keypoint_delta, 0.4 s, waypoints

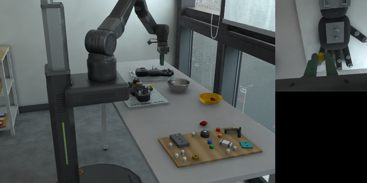R 162 530 1945, 0 100 -1, -14 1 99, 16. Base. Camera 637, 0 35 94, 100 0 0

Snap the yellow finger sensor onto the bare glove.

R474511606499499518504499485 B500500500
